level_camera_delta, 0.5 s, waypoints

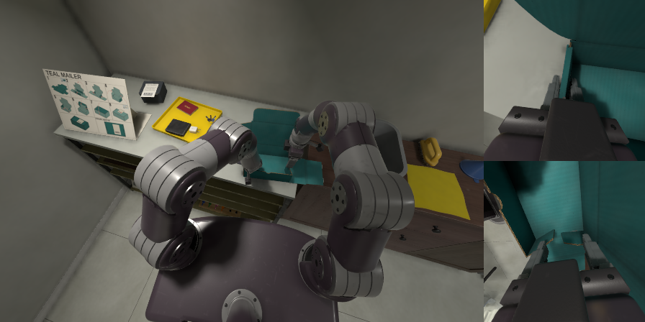R 218 736 462, -2 100 5, 14 -5 99, 70. L 20 786 491, -7 81 59, 97 19 -13, 21. Base. Head 9 59. Camera 1671, 0 86 52, 100 0 0

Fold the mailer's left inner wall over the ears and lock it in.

R500514499498500501501 L502502502502500502490 B500500500
